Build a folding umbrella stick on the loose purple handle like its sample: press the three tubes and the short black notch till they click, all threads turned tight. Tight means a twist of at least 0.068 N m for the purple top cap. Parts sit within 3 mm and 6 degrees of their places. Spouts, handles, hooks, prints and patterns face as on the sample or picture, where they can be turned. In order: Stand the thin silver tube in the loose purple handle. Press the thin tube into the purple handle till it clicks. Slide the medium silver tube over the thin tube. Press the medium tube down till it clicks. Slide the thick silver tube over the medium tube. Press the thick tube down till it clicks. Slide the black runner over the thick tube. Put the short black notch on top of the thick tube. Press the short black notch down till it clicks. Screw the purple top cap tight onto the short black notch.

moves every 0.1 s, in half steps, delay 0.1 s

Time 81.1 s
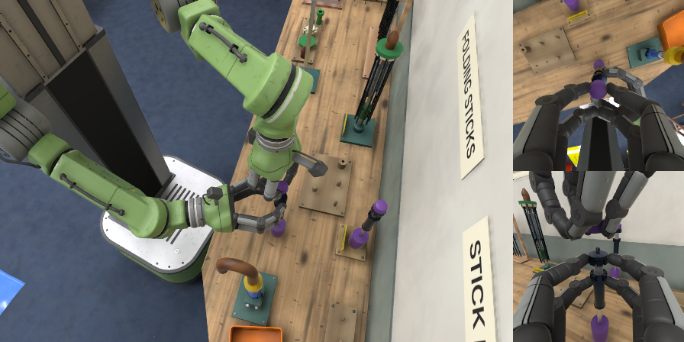C560 R510666327599504515515500401023t519481646i518519646m482515645r482485645e386633350 L508651329501600500443501418018t518516646i518483646m482493643r482507643e467598394

hold
L499504503
L498510501
L498514501
L498514501
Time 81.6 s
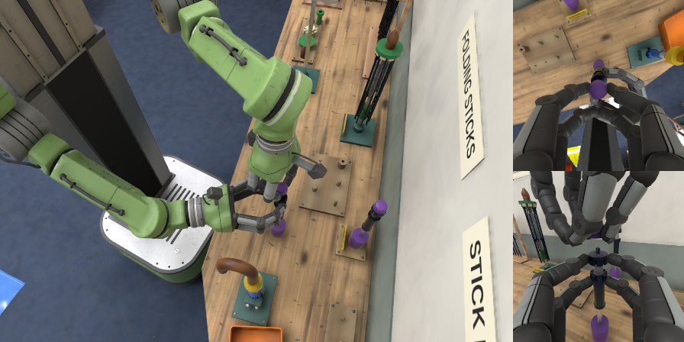C560 R510666327599504515515500401023t519481646i518519646m482515645r482485645e386633350 L508653329501600500443501418018t518516646i518483646m482493643r482507643e467598394

L498514501
L499512503
L499510503
L499508503
L498506501
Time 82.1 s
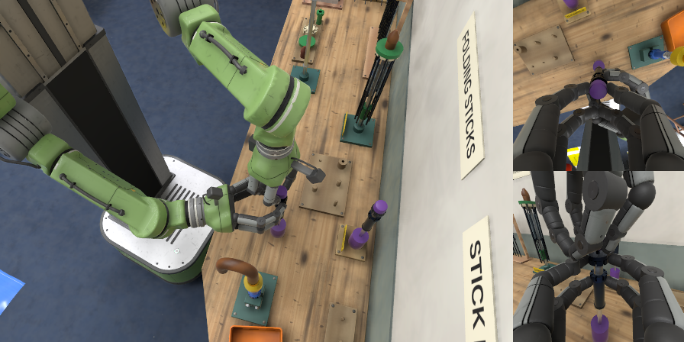C560 R510666327599504515515500401023t519481646i518519646m482515645r482485645e386633350 L508656329501600500443501418018t518516646i518483646m482493643r482507643e467600394

hold
hold
hold
L499502503500502500500
L502504504500508500500
L503502507500532500500
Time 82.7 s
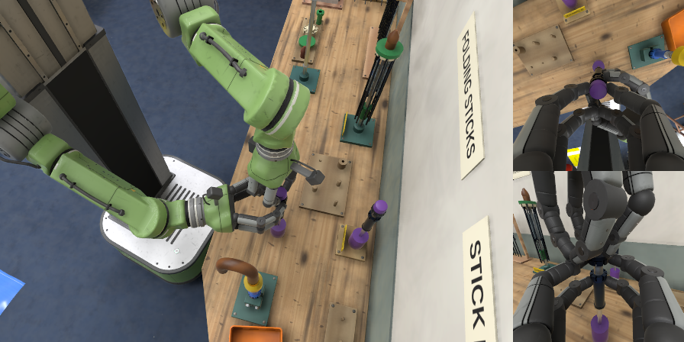C560 R510666327599504515515500401023t519481646i518519646m482515645r482485645e386633350 L508657329501600500441501419018t518516646i518483646m482493642r482507643e467600394

L507498510500562500500
L510500511500588500500
L513500509500604500500
L515500508502612499500e511520495
Re500498500 L518498505502614499500e512520492
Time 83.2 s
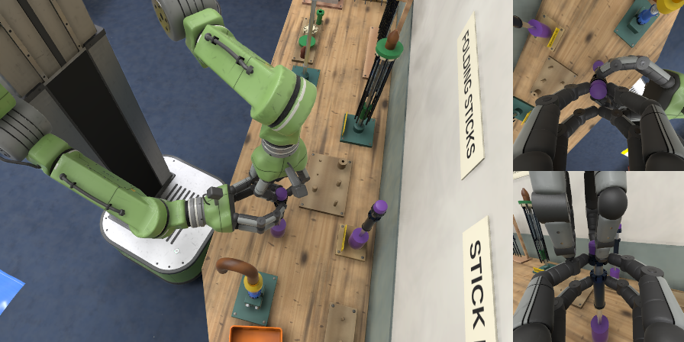C560 R510666327599504515515500401023t519480646i518519646m482515645r482485645e385634350 L511657331501600500401501485017t518516646i518483646m482493643r482507643e468604395

L518498500501616502500e513514489
Re500496500 L516500497501614502500e514510489
Re500500500 L514500493500614500500e514514487
L513500489500614500500
L509500487500614500500
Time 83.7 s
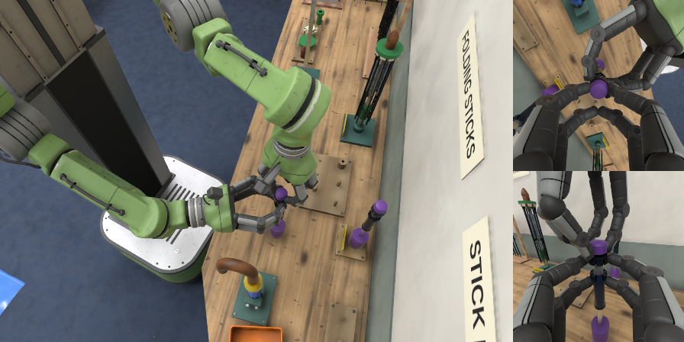C560 R510666326599504515515500401023t519480646i518519646m482515645r482485645e386633350 L515657329500600500445500584017t519516647i518483646m482493643r482507643e471607392

L506500486500614500500
Rr501506498 L502500486500614500500
L499500485500614500500
Rt500507498i501490497m501495498r501504499 L497500484500614500500
Rt500505499i501492498m501498499r501502500 L493500486500614500500
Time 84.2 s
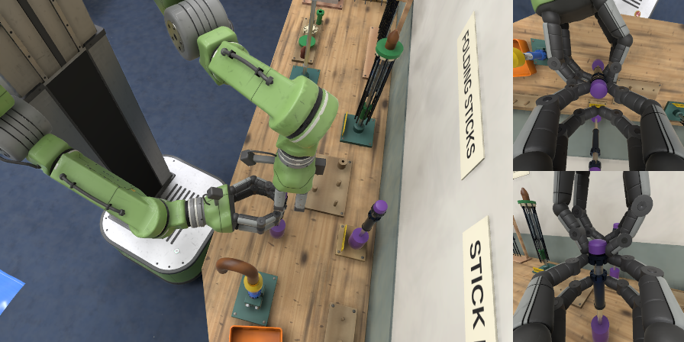C560 R510666326599504515515500401023t518480646i518520646m482515645r482484645e385633350 L516657325500600501545499589017t519516647i518483646m482493643r482507643e473608388

Rt500506498i501491497m501497499r501503499 L488500488499614498500
Rt500508497i501490497m501495498r501506498 L486500489499614498500
Rt500509497i501489496m501494498r501507497 L483500493500614500500
Ri501488496m501493497r501508497 L483500497501614502500
L482500500500614500500
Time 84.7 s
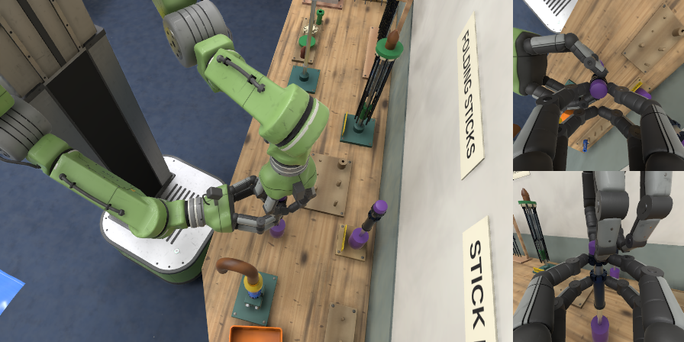C560 R510666326599504515515500401023t519480646i518519646m482515645r482485645e385633350 L512657322500600500600500507017t519516647i518483646m482493643r482507643e472611386

Rt500506498i501493498m501498499r501502499 L483500502500608500500
Rt500507498i501492498r501503499 L487500504502586499500
L491500504500558500500
Rt500508497i501490497m501495499r501505498 L495500504500530500500
Ri501488496m501493498r501507498
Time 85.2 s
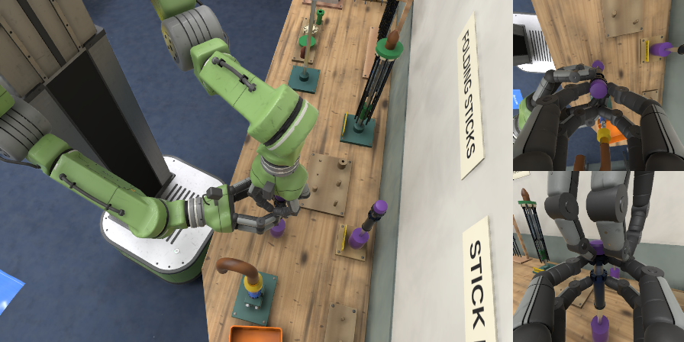C560 R510666326599504515515500401023t519480646i518520646m482516645r482484645e385633350 L509657323501600500588500452018t519516647i518483646m482493643r482507643e471613387

Rt499509497 L499500503i501513495
Ri501488496r501507498
Ri501488496m501494498r501507498
Ri501488496m501494498 Lt500495498i500508497r500499500
L499500503500502500500t500499500i500502500m500501500r500499500
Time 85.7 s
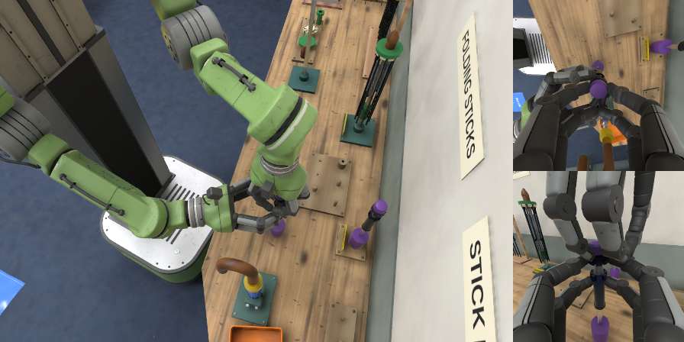C560 R510666326599504515515500401023t518480647i518519646m482515645r482485645e385633350 L509657323501600500588500452018t519516647i518483646m482493643r482507643e470613387

L499500503500504500500t500501500i500499500m500499500r500501500
Lt500502500i500499500m500498500r500502500
L501500502500488500500t500502500i500498500m500497500r500503500
Re502498499 L506500499500454500500t500503500i500498500m500497500r500503500e505502496
L511500499500422500500t500506500i500493500m500491502r500512503
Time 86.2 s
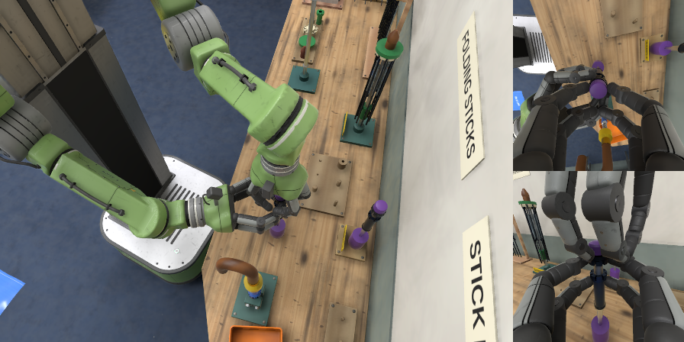C560 R510666327599504515515500401023t518480646i518519646m482515645r482485645e386633350 L510657322500600501596500471025t519520647i518480647m482489643r482509642e471613386

L515500499499398498500t500505500i500495500m500489503r500517504
L517498503499388498500i500497500m500489503r500513503
L517500507499382498500m500492503r500506502
L516504510500380500500m500494502r500502501
Re500498500 L513504514500380500500e505496506
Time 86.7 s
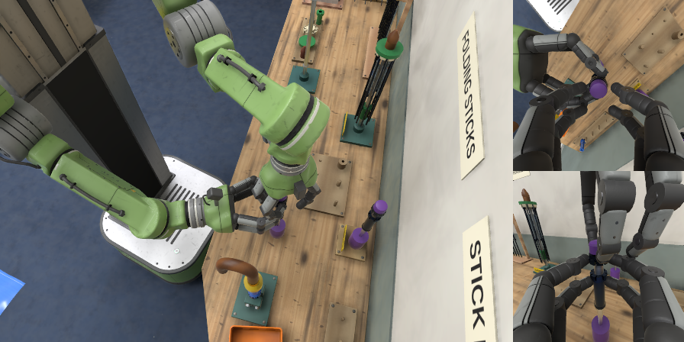C560 R510666327599503515515500401023t518481646i518520646m482515645r482485645e386633350 L514657323500600501580499560033t519524647i518476647m482475647r482524647e473609386

L510500517499382498500
Rt500506498i500492498m500498500r500502499 L507498519499382498500m500502500
Ri500491497m500498499r500503498 L502498519499382498500
Rt500507497i500489496m500495498r500504498 L501498520499380498500
Ri500486495m500493497r500505498 L499500521499380498500
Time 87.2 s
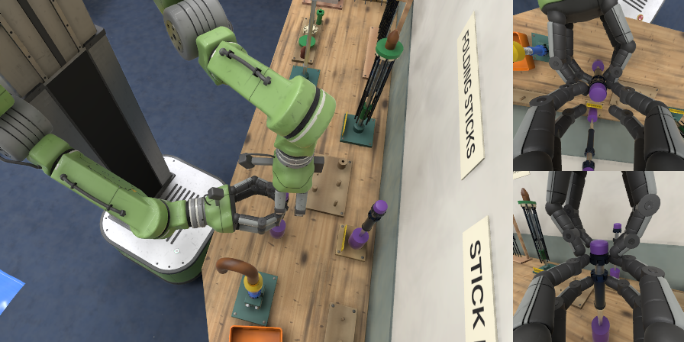C560 R510666327599504515515500401023t518482646i518521647m482516645r482485645e386633350 L516657327501600501485500599032t519525647i518477646m482475647r482524647e472608390

Rt500507497m500492497r500506498 L493502519500382500500e490496516
L487502515500380500500t500498499e489498514
Ri500486495m500493498 L484502512499380498500t500498499
Rt501506498i500488496m500495499r500504499 L480502510499380498500t500498500
Rt500505499i500490498m500498500r500501500 L481500507497382499500t500499500
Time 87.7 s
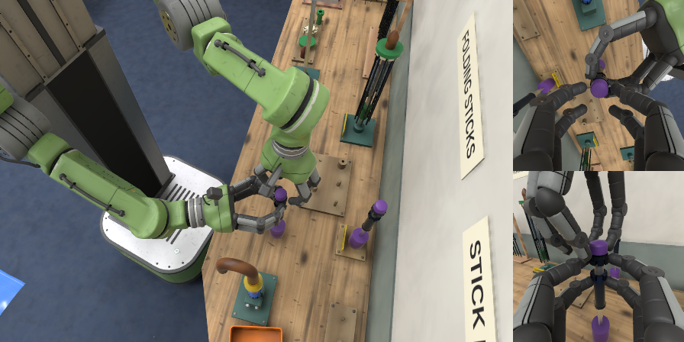C560 R510666326599504515515500401023t519481646i518520646m482516645r482485645e386632350 L512657331501600501403500523032t518523646i518476647m482476647r482524647e469606393

Rt500505498i500491497 L481498502497382499500t500500501
Rm500497499r500502499 L482498500500382500500t500501500e491488504
Rt500505498i500488496m500495498r500504498 L481500493498382501500r500504501
Rt500507498i500487496m500494498r500505498 L482502491500380500500r500507502
Rt500508498i500487496m500493498r500506498 L484502490499392498500r500508502
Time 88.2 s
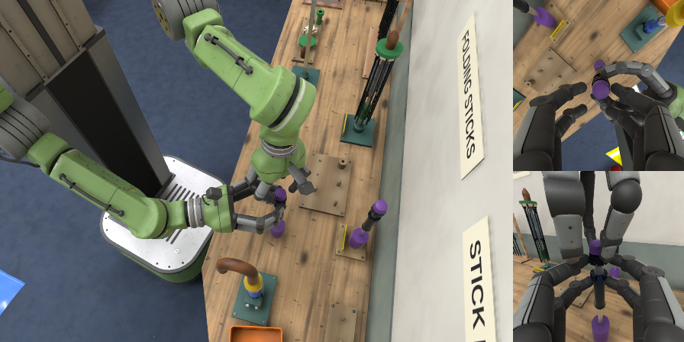C560 R510666327599503515515500401023t518481646i518520646m482516645r482485645e386632350 L508657330500600501434501425032t518524646i518476647m482476647r482524646e467601394

Rt500509497 L491498491499418498500r500503501
Rm500494498 L496498495500448500500r500499500
Lr500499500
L500498500499494498500
Lm500501499
